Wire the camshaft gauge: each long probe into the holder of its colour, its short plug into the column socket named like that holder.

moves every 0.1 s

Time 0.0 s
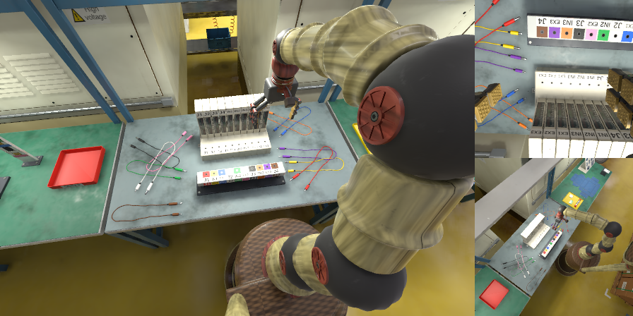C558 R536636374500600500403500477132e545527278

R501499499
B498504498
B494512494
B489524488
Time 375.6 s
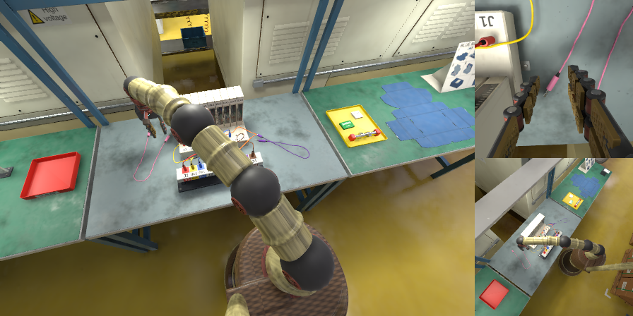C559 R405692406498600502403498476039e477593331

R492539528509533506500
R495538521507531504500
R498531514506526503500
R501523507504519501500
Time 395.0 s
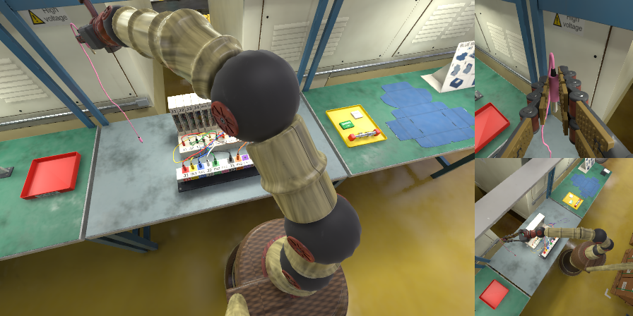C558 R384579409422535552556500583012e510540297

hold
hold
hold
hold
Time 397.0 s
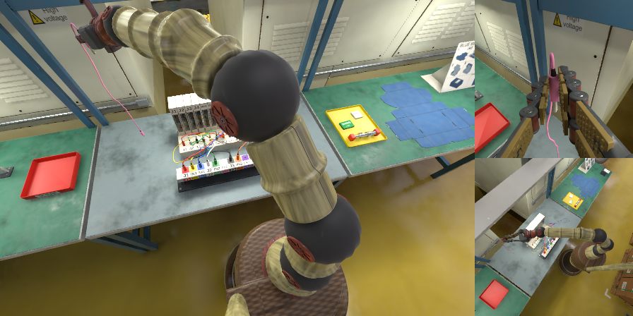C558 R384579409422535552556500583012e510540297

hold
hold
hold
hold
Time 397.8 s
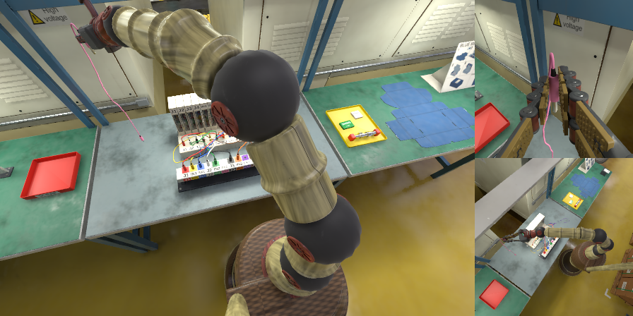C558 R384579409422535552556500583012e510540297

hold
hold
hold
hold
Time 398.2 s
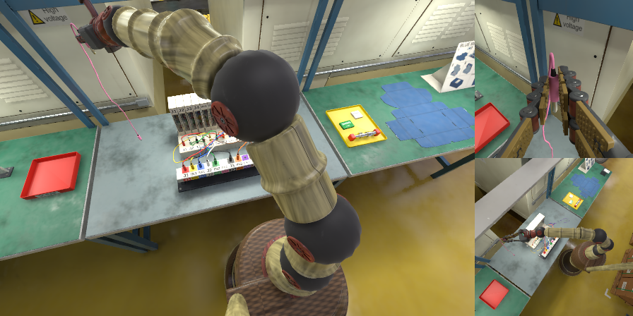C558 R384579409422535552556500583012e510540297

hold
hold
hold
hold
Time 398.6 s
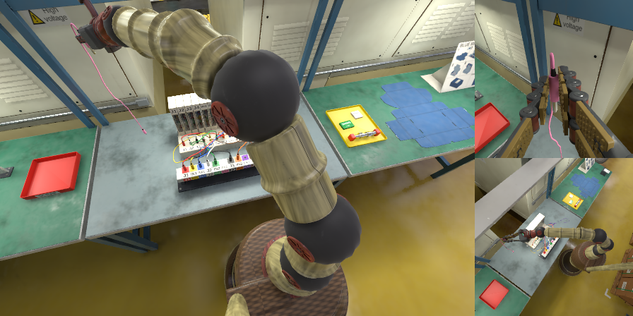C558 R384579409422535552556500583012e510540297

hold
hold
hold
hold
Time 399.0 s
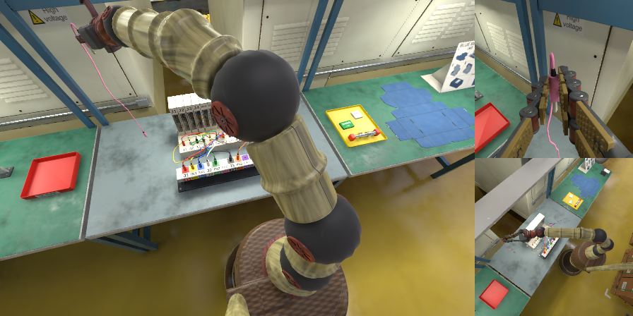C558 R384579409422535552556500583012e510540297

hold
hold
hold
hold
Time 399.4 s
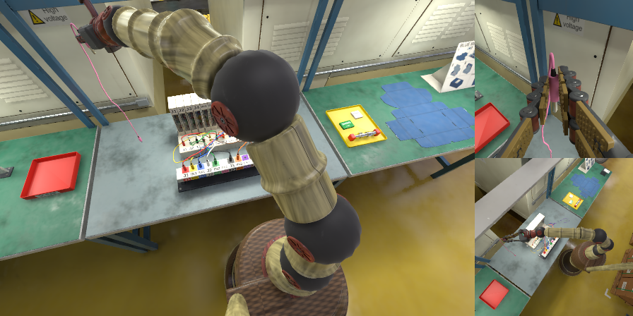C558 R384579409422535552556500583012e510540297

hold
hold
hold
hold
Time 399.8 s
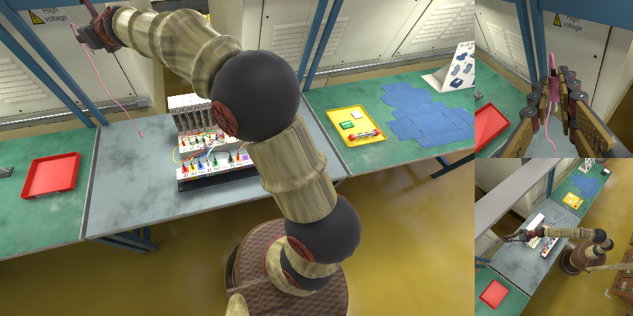C558 R384579409422535552556500583012e510540297

hold
hold
hold
hold
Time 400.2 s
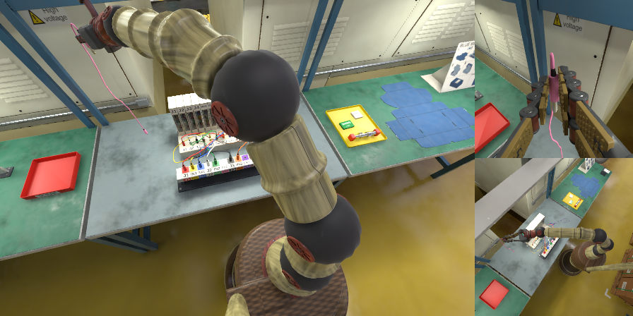C558 R384579409422535552556500583012e510540297

hold
hold
hold
hold
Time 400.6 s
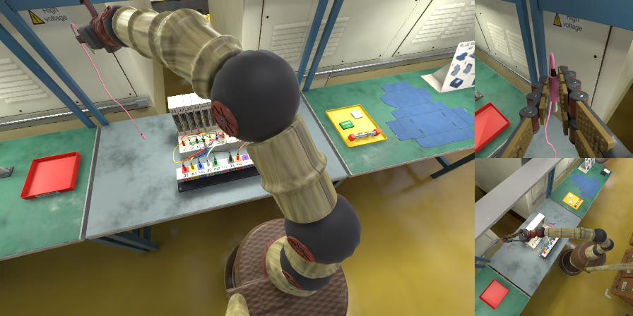C558 R384579409422535552556500583012e510540297

hold
hold
hold
hold
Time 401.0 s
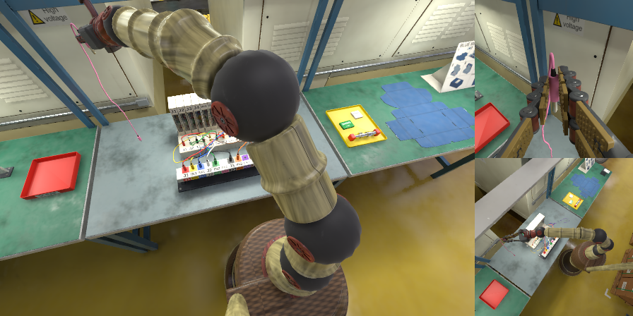C558 R384579409422535552556500583012e510540297

hold
hold
hold
hold
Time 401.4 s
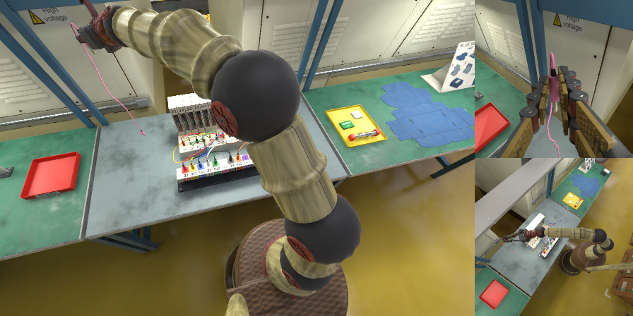C558 R384579409422535552556500583012e510540297

hold
hold
hold
hold
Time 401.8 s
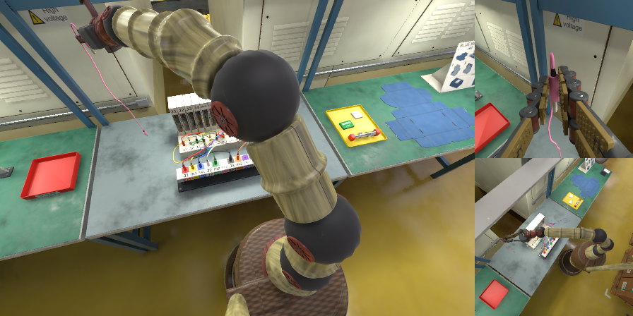C558 R384579409422535552556500583012e510540297

hold
hold
hold
hold
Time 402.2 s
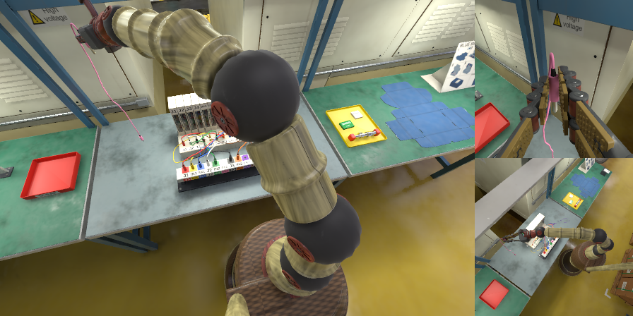C558 R384579409422535552556500583012e510540297

hold
hold
hold
hold
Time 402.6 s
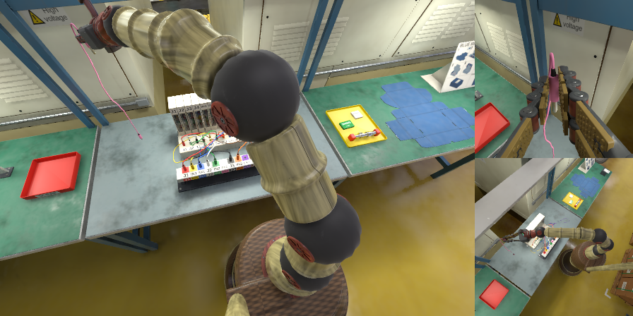C558 R384579409422535552556500583012e510540297

hold
hold
hold
hold
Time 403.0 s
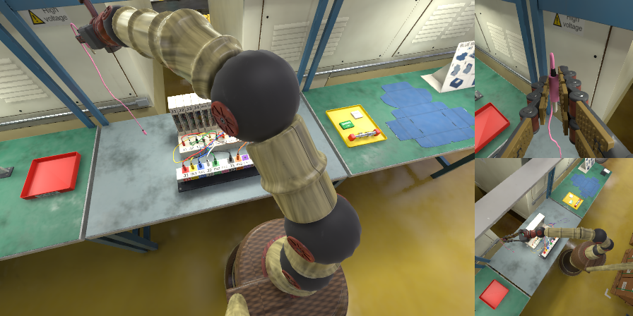C558 R384579409422535552556500583012e510540297

hold
hold
hold
hold
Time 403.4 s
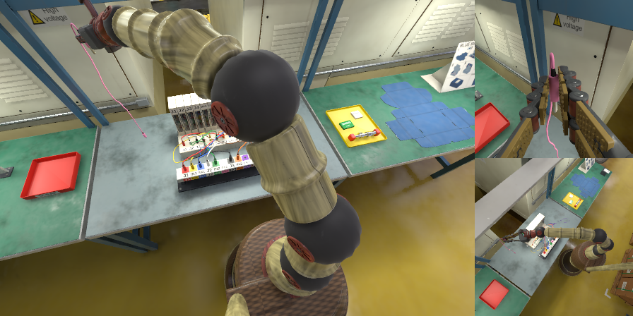C558 R384579409422535552556500583012e510540297

hold
hold
hold
hold
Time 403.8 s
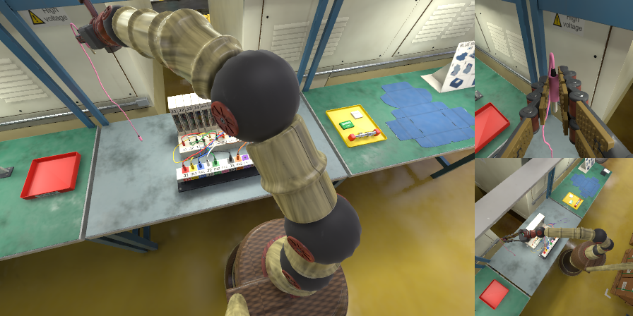C558 R384579409422535552556500583012e510540297

hold
hold
hold
hold
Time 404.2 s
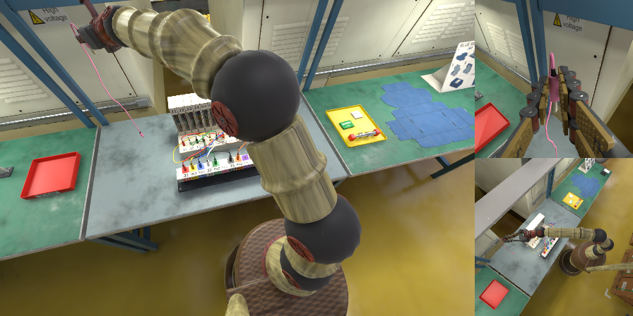C558 R384579409422535552556500583012e510540297

hold
hold
hold
hold
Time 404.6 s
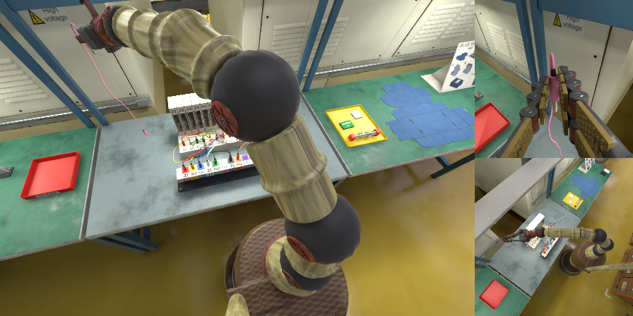C558 R384579409422535552556500583012e510540297

hold
hold
hold
hold
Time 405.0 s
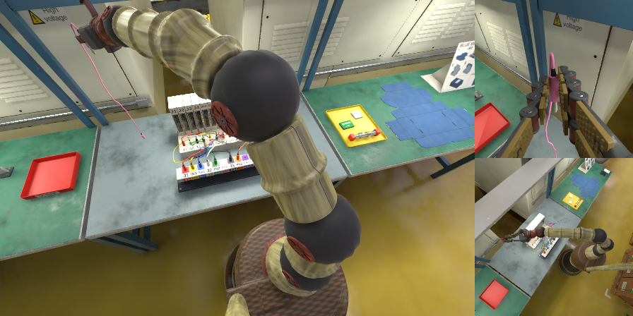C558 R384579409422535552556500583012e510540297

hold
hold
hold
hold
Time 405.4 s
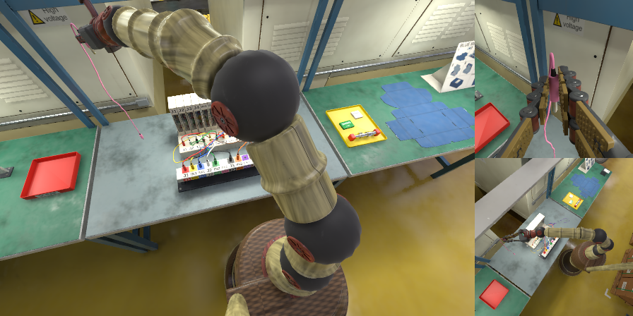C558 R384579409422535552556500583012e510540297

hold
hold
hold
hold
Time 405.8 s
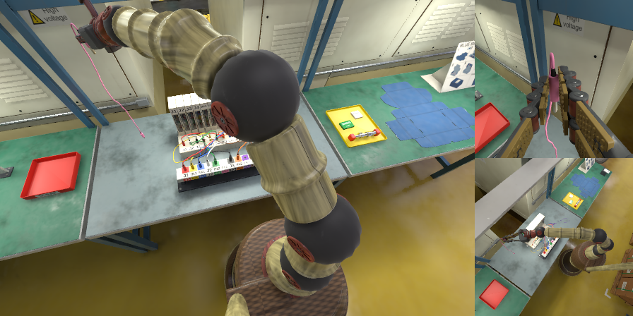C558 R384579409422535552556500583012e510540297

hold
hold
R503499498500496500500
R504501498499491498500
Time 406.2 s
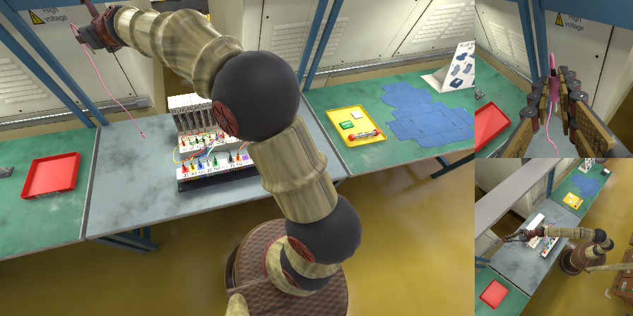C558 R384580409421535551554500584012e511541297

R505503498499484495500
R505504497499479492500
R505504493500474488500
R504501487501472485500
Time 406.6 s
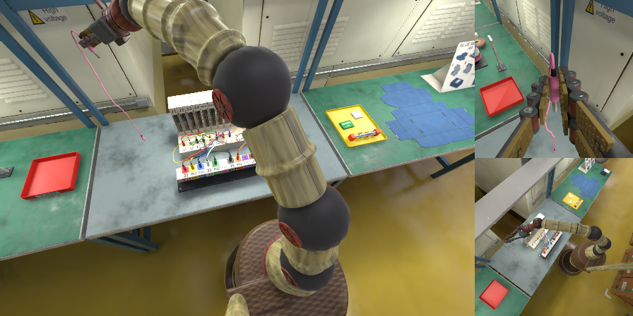C558 R385582407415546524525495597012e510544305

R504497480503473484500
R504493475504477484500
R503489469506480485500
R503487465506482485500
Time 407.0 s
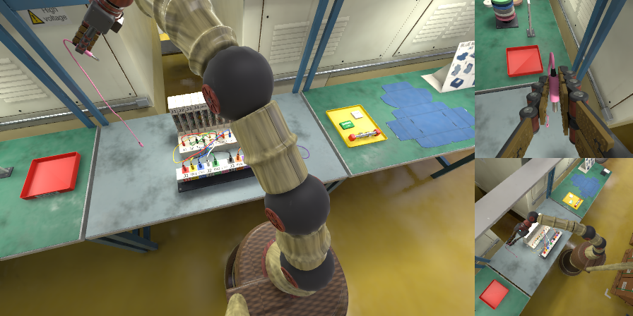C559 R386580398421562504496488599012e505548312

R502486463507483486500
R502485464507484486500
R501484464508485487500
R501483463509486487500
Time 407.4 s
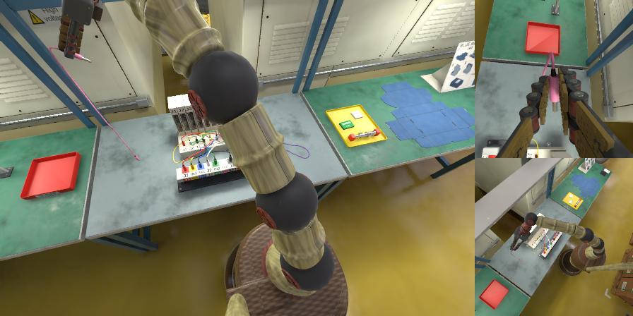C558 R386575383436577495468480593012e500549312

R501482462509487487500
R501481462510487487500
R500481463510487488500
R500481463510488489500
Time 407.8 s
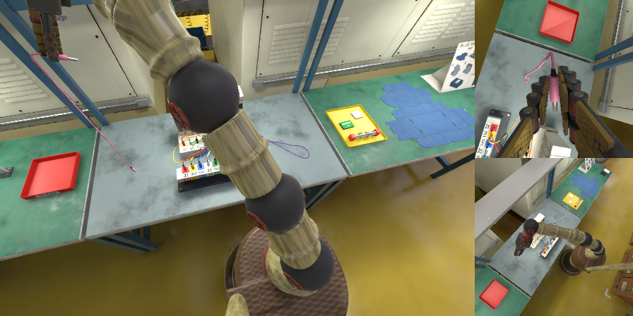C558 R386568369452587496449475582012e492551308

R500483462510488489500
R501486462511488489500
R500498469513487488500
R500509477514485488500
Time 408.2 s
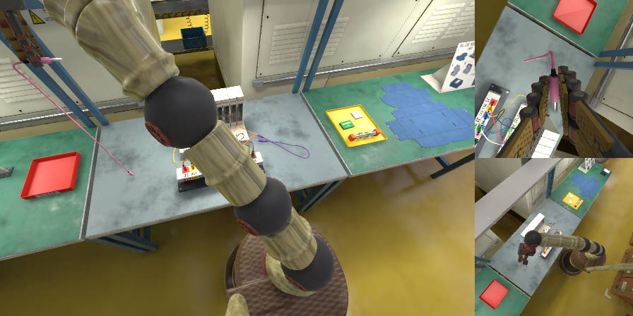C558 R385564357466594505431472567012e484554304

R499513489515484489500
R499508498515484490500
R499504502513486492500
R499506501509489494500
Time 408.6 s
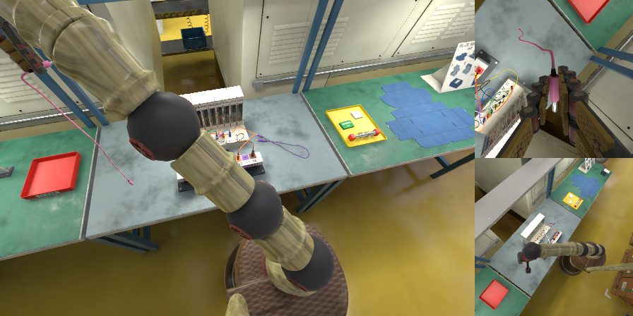C558 R383568356476596517416471546012e477558300

R501506500507492496500
R502504499507492497500
R502502498507492498500
R501504498506491498500
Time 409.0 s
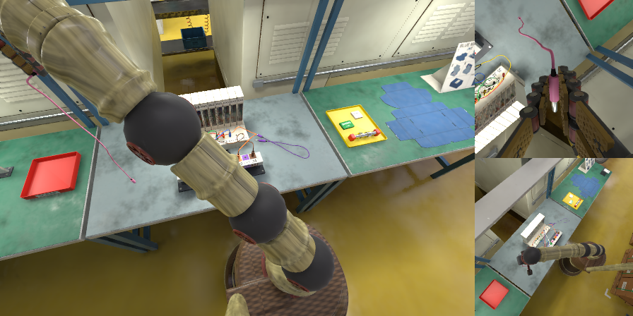C558 R382570357478595523410472533012e478555297

R499506500506491498500
R498505501506491498500
R498504500505491498500
R498503499505491498500
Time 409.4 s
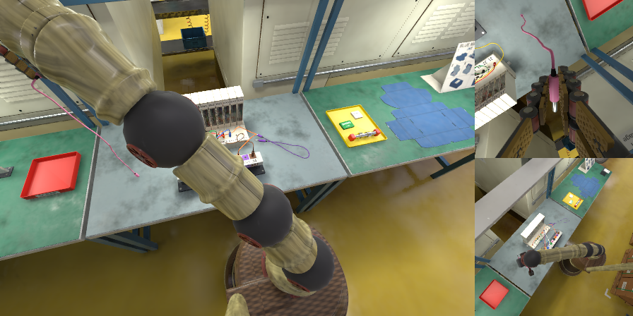C558 R381573358478594527406473519012e480552294

R499502499505491498500
R498503499505491499500
R498503498504490499500
R498502499504490499500
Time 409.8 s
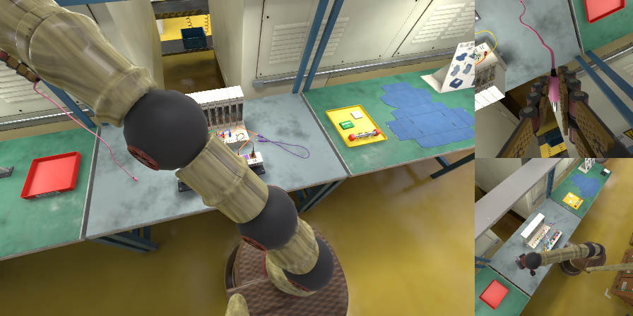C558 R379574358477593530403474504012e482550292

R498502499503490499500
R497503499503490499500
R497503498503490499500
R497503498503489499500
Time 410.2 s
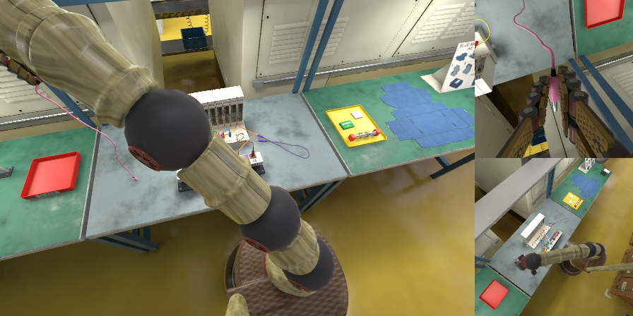C558 R377576358475592530403476492012e483549292

R497502498503488500500
R497503498502488500500
R496505498502486499500
R495509497502484498500
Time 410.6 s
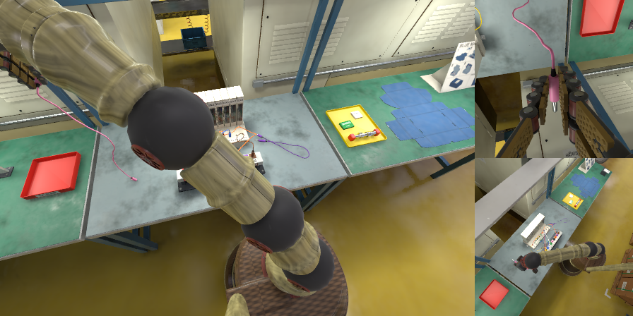C558 R375578358470591528406478474012e484549292

R495516498501480498500
R496523498500477497500
R500531500500472496500
R503537503499469495500
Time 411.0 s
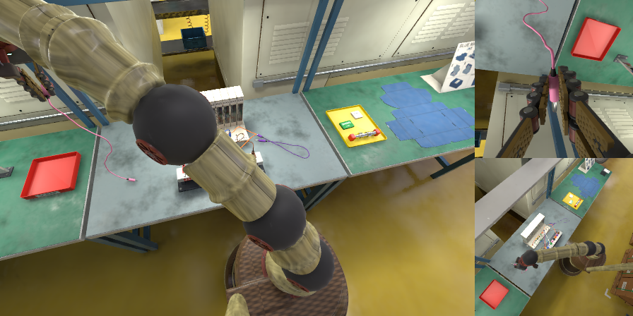C558 R372590358467593517421483441012e485549294

R509539506498468493500
R515538509497467491500
R522533513497467490500
R528525516498467489500
